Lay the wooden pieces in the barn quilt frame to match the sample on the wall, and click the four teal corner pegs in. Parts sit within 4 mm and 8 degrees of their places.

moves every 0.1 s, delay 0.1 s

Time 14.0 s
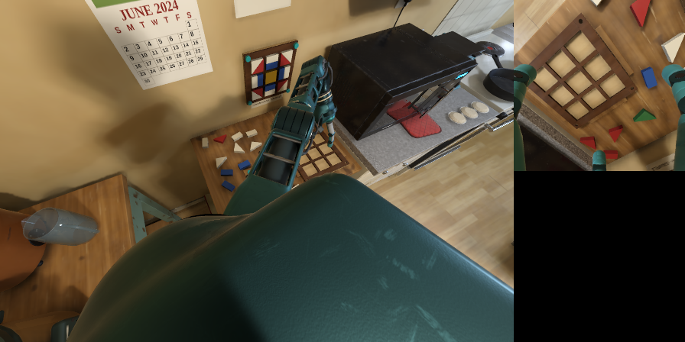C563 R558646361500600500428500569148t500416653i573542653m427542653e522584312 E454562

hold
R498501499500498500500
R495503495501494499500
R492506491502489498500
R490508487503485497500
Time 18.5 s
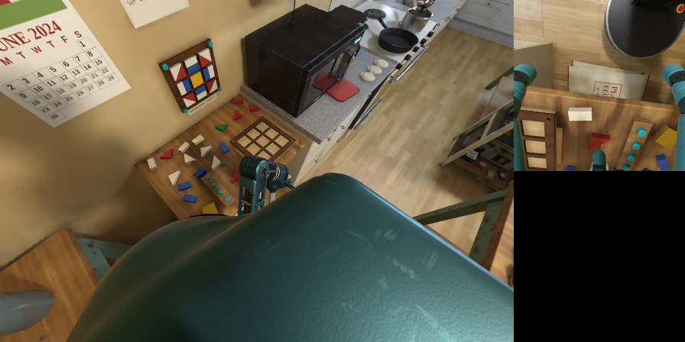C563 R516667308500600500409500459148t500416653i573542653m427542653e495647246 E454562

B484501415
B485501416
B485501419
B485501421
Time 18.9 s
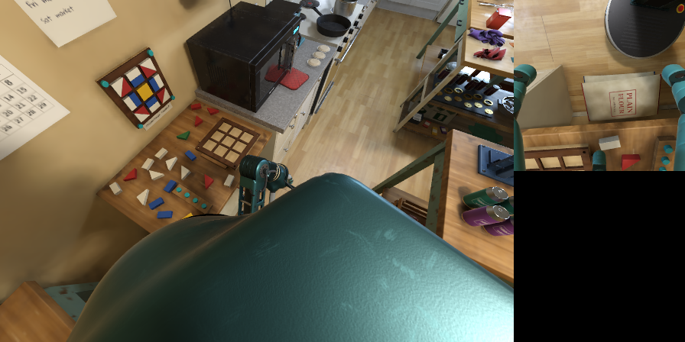C563 R516667308500600500409500459148t500416653i573542653m427542653e495647246 E454562

B486501426
B487501432
B489501439
B490501446
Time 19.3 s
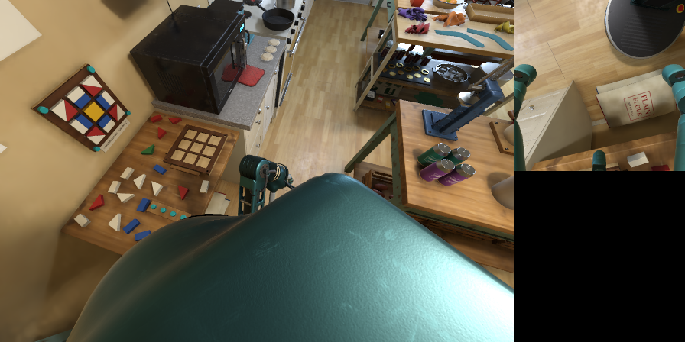C563 R516667308500600500409500459148t500416653i573542653m427542653e494647247 E454562

B491501454
B493501463
R499500500 B495501473
B497501483
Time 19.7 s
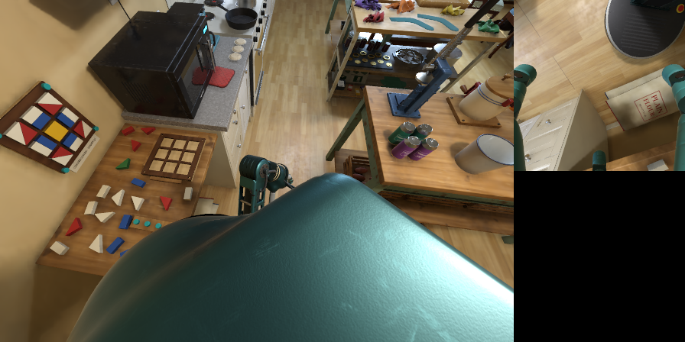C563 R516667308500600500409500459148t500416653i573542653m427542653e494647247 E454562

R498500501 B499500492
B506500495
B518500491
R499500501 B533500484
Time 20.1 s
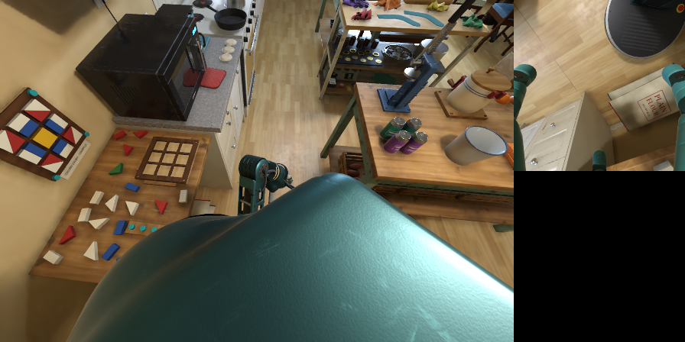C563 R515667308500600501409500459148t500416653i573542653m427542653e492648248 E454562

B545499475
B555499469
B562498467
B565498466
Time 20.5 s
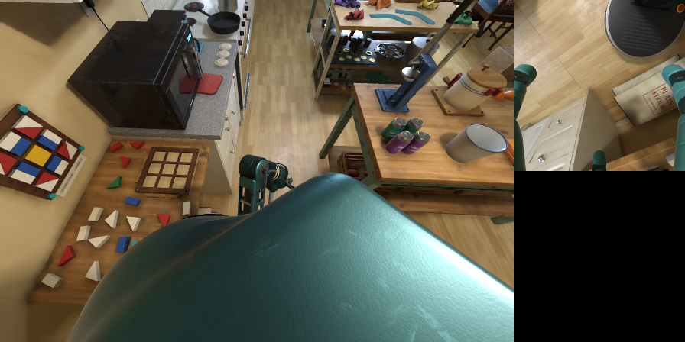C563 R516667308500600500409500459148t500416653i573542653m427542653e492647249 E454562

R501500500 B563498467
B558499470
B550499475
B539499479
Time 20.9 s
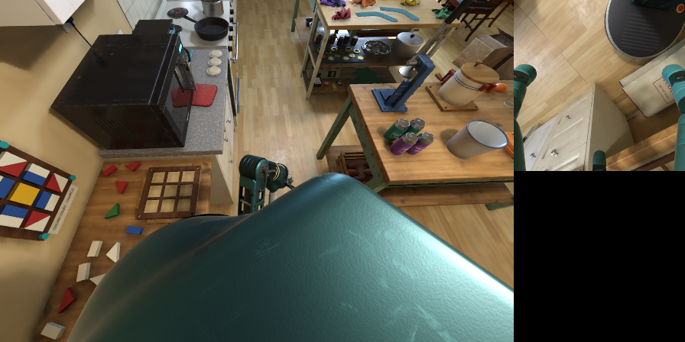C563 R516667307501600500409500459148t500416653i573542653m427542653e493647248 E454562

B525500486
hold
B501500504
B499500514
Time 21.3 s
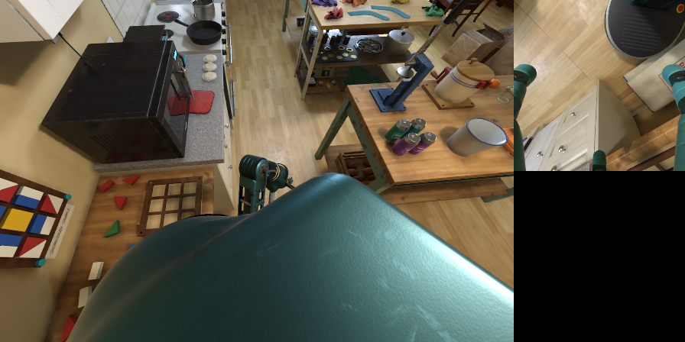C564 R517667307501600500409501459148t500416653i573542653m427542653e495647245 E454562

B500500523
R497500501 B500500531
B500500538
B500500546
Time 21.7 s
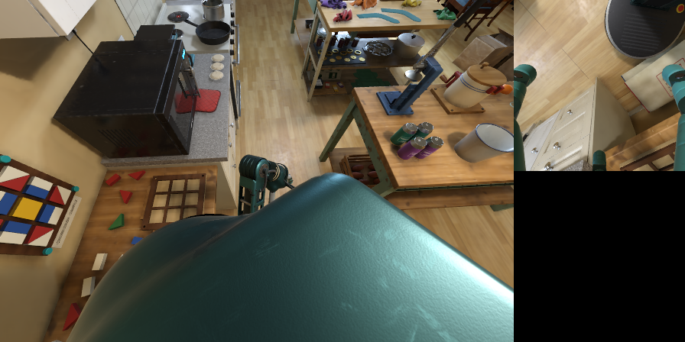C563 R516667308500600500409500459148t500416653i573542653m427542653e493647246 E454562

B500500552
B500500559
B500500565
R499501501 B500500571
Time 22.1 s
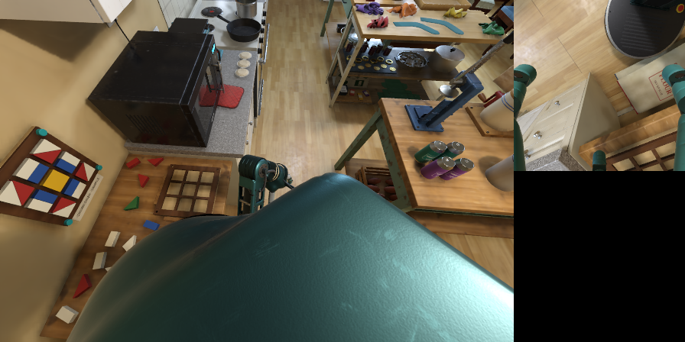C563 R515667308500600500409500459148t500416653i573542653m427542653e493647247 E454562

B500500575
B500500579
B500500582
R500499499 B499500585
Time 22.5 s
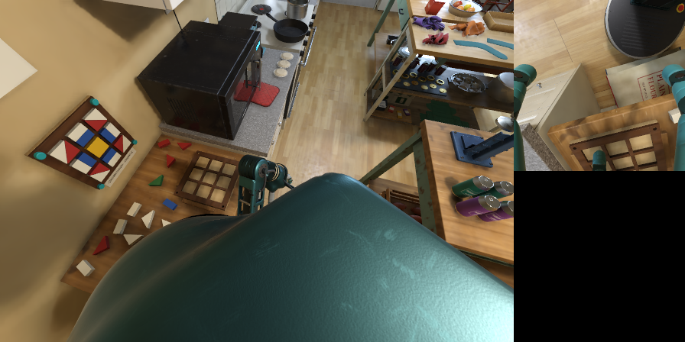C563 R516667308500600500409500459148t500416653i573542653m427542653e493647246 E454562

B499500586
B500500587
B500500586
B500500585
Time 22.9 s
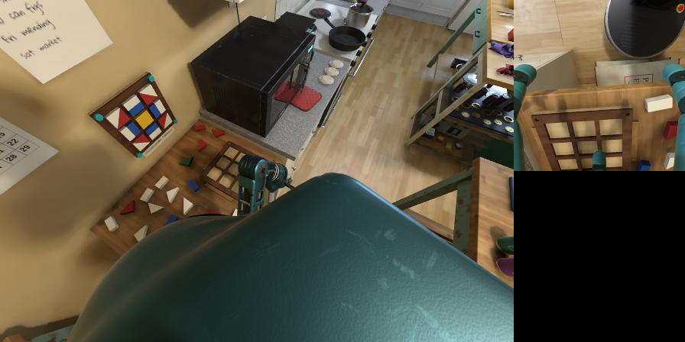C563 R515667308500600500409500459148t500416653i573542653m427542653e494647247 E454562

B500500583
B500500580
B500500576
B500500572
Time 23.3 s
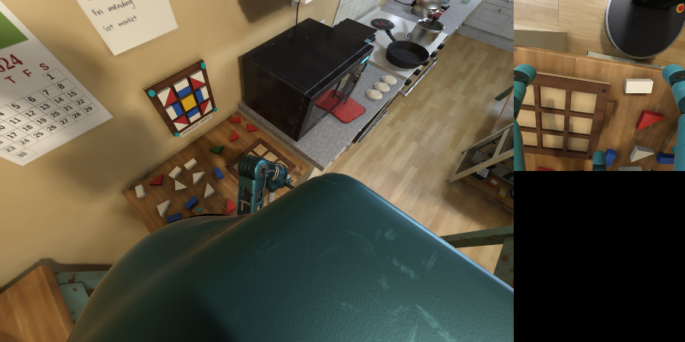C563 R515667308500600500409501459148t500416653i573542653m427542653e494647247 E454562

B500500567
B500500560
B500500554
B500500547
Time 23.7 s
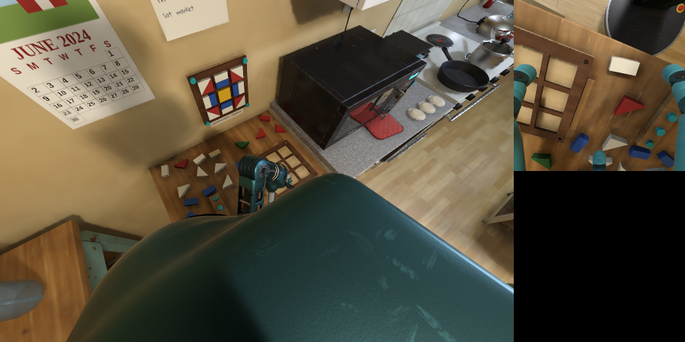C563 R515667308500600500409500459148t500416653i573542653m427542653e494647247 E454562

R501500500 B499500539
B499500531
B500500523
B500500514
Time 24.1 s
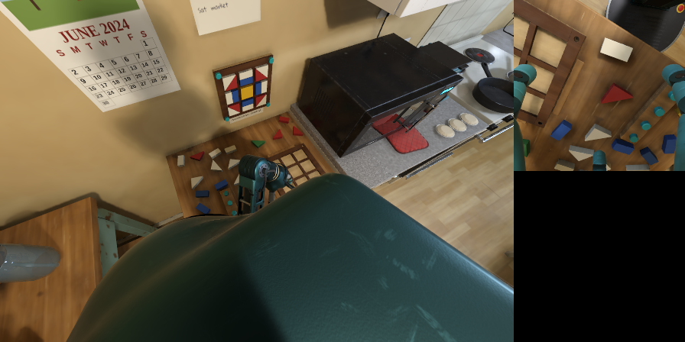C563 R516667308500600500409500459148t500416653i573542653m427542653e494647247 E454562

R500500500 B500500506
hold
hold
R493502496t500503500i498499500m502499500
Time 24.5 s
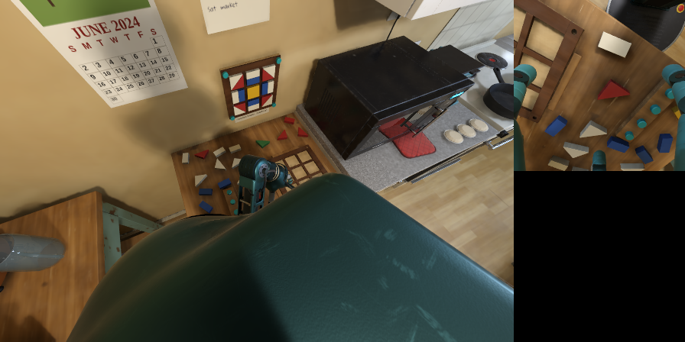C563 R516667308500600500409500459148t500416653i573542653m427542653e494647247 E454562

R485504492t500508500i493496500m507496500
R476506486500499500500t500512500i490494500m510494500
R469508482500497500500t500510500i490494500m510495500
R460512477500495500500t500508500i491495500m509495500
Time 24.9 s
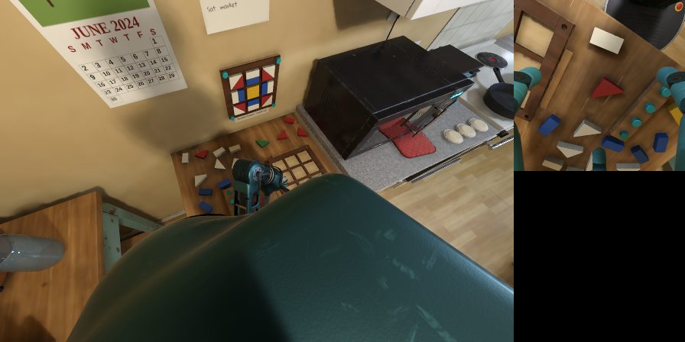C563 R508669304501600500409501458131t500426653i564537653m436537653e492648240 E454562

R454516474500494501500t500505500i491495500m509495500
R449518472500491501500t500505500i491495500m509495500
R446520470499488501500t500506500i491495500m509495500
R446523470499486501500t500507500i490495500m509495500
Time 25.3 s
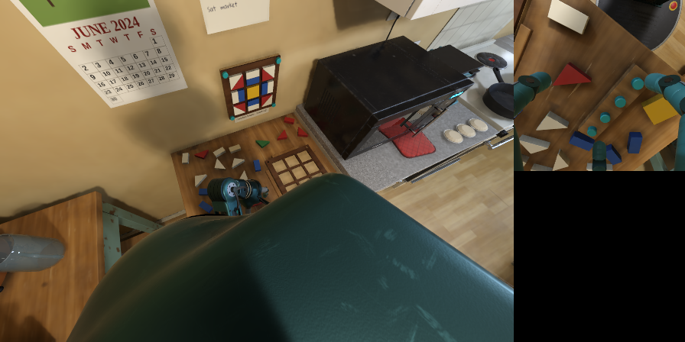C563 R486677291501600501416501446107t500435653i552530653m448530653e496648228 E454562

R448526471499484501500t500508500i491495500m509495500
R453528474499485501500t500508500i496498500m504498500
R461529478499487502500t500508500i497498500m504498500
R473527485499490502500t500508500
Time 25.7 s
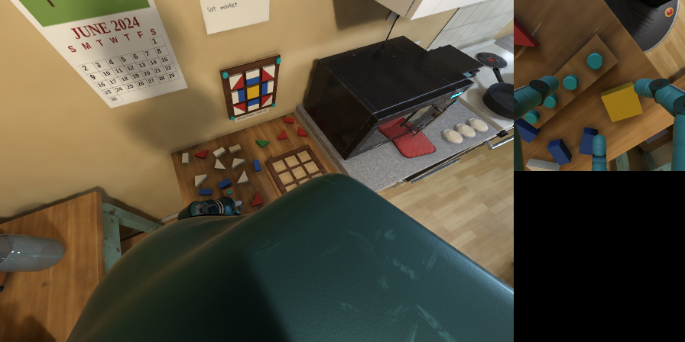C563 R468686282502600500427501431091t500443653i545526653m455526653e502647227 E454562

R484524491499494502500t500503500i490494499m510494499
R493515496i499499500m501499500
Rt500505499i496497499m504498499
R500500500500500500500t500502500i504502500m496502500
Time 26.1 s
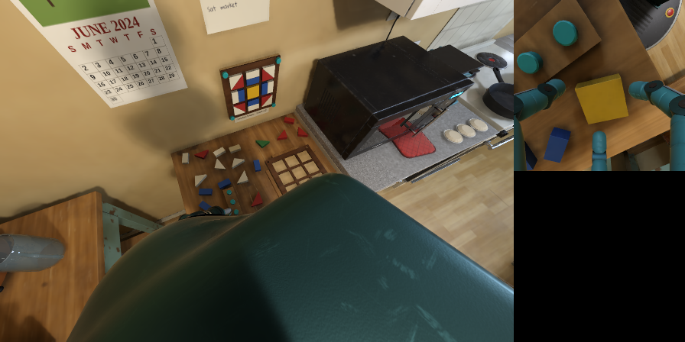C563 R462694278500600500433500426079t500448653i540523653m460523653e503647227 E454562

Rt500501500
hold
R500501500
R499507500
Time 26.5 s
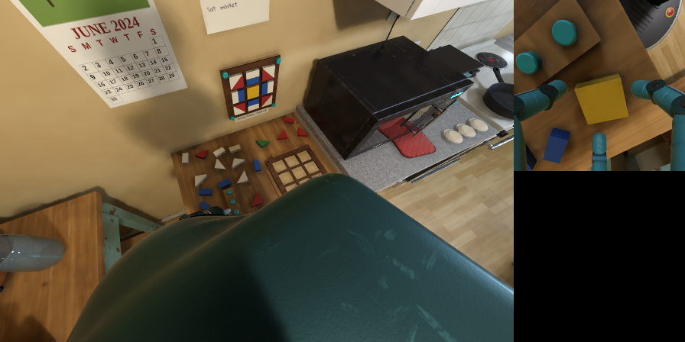C563 R462694278500600500433500426082t500450653i543525652m457525652e503647227 E454562

R499513500
R499513501
R500509500
R500505500
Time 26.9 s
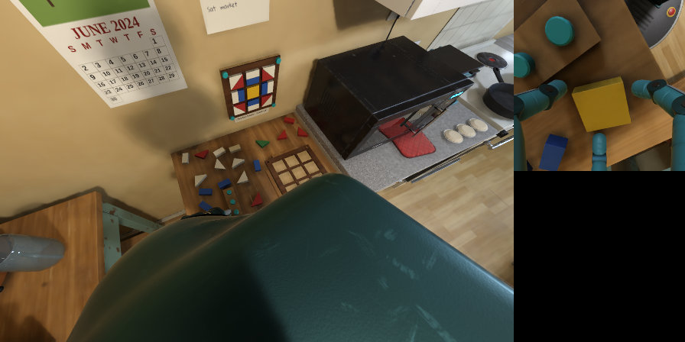C563 R462699278500600500433500426082t500450653i543525652m457525652e503647227 E454562

hold
hold
hold
Rt500505500i496498500m504498500
hold
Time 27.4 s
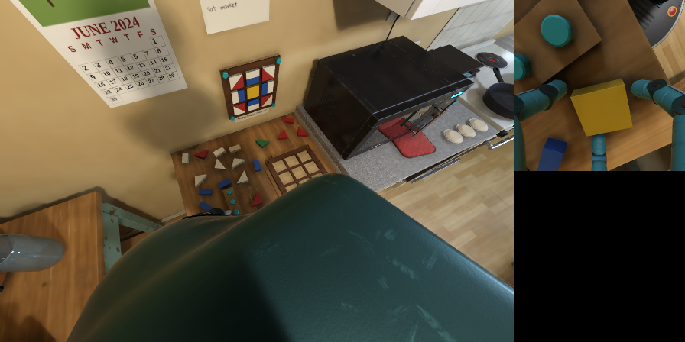C563 R462700278500600500433500426081t500451653i542525652m457525652e504647227 E454562

R500499500t500505499i496497500m504498500
Rt500505495i496498497m504498497
Ri496498495m504498495
Rt500507498i491495498m509495498
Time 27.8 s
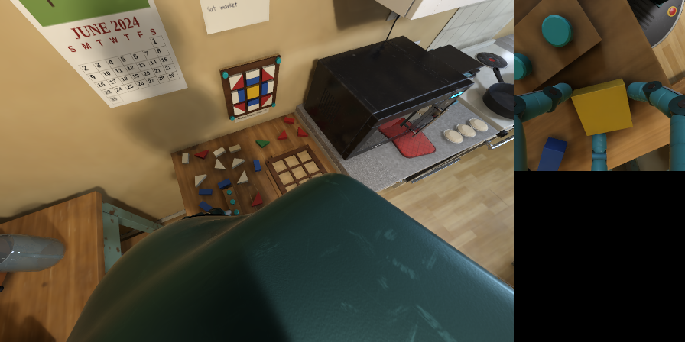C563 R462700278500600500433500426069t500458649i537521650m463521650e504647227 E454562

Rt500514498i483490497m517490497
Ri483490497
Ri485491496
Rt500515496i482489495m518489495
Rt500516496i481489494m520489494
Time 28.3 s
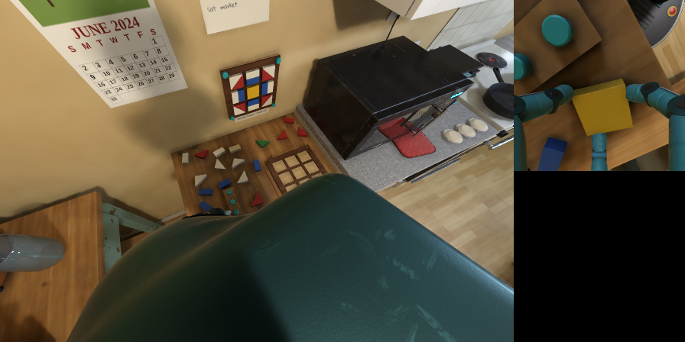C563 R462699278500600500433500426064t500459650i535520651m465520651e504647227 E454562

Rt500517495i480488493
hold
R500499500m520488493
R500492500
R501484501
R507478506500504500500
R516476512500511500500
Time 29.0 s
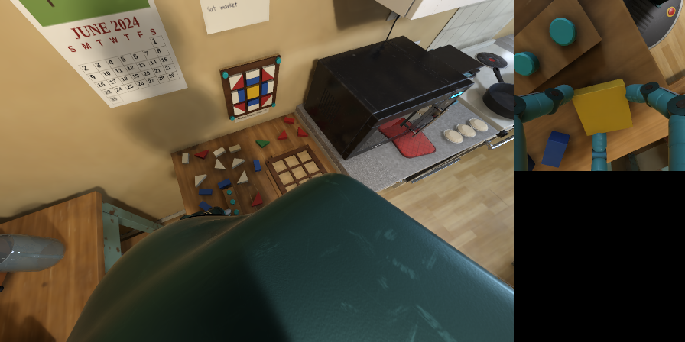C563 R463694279500600500431500427064t500459650i535520651m465520651e503647227 E454562

R529479520500520500500
R541484528500526500500
R548489534500529500500
R551492537501530499500
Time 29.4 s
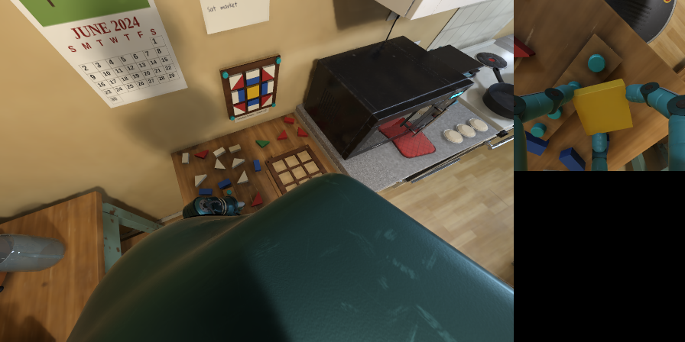C563 R481686292499600500409499459064t500459650i535520651m465520651e497648228 E454562

R553494538501529499500
R554496537500526499500i481488494m519488494
R554497537500523499500
R554498538500521498500
